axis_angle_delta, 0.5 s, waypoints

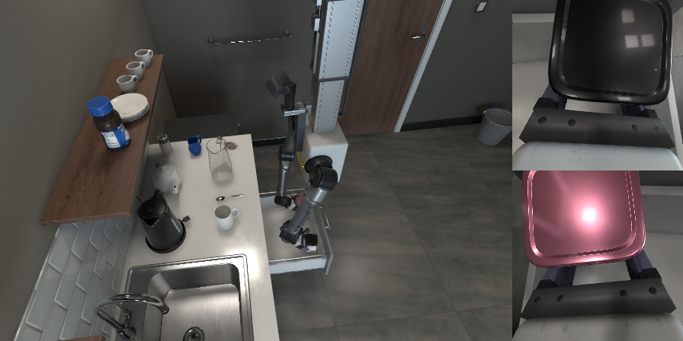R 38 -152 333, -72 -18 -67, -25 97 0, 73. L 44 165 333, -71 20 -67, 27 96 0, 73. Base. Camera 394 1080 2120, -4 -67 -74, -99 11 -5

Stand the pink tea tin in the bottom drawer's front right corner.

right position: 0.0 0.0 -4.8; rotation: 0.69 -0.60 -0.41 0.3; gripper: 6.3
left position: 0.0 0.0 -4.9; rotation: 0.27 0.96 -0.12 0.1; gripper: 6.3
base: 0.0 0.0 0.0
